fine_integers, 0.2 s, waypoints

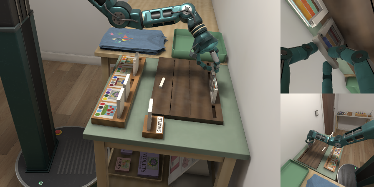R 711 -127 114, 43 -2 -90, -30 94 -16, 26, tips 0 -27 153, 8 5 150, -23 13 153. Base. Camera 376 -1119 649, 4 83 -56, 100 -2 3
71052,-12749,11414,-4570,26698,-1238,2551,0,-2672,15288,845,488,15029,-2312,1335,15292,0,0,0

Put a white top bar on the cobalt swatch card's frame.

71006,-12755,11439,-4559,26686,-1252,2251,0,-2528,15204,-700,-423,13986,-2198,1269,15256,-4,0,4
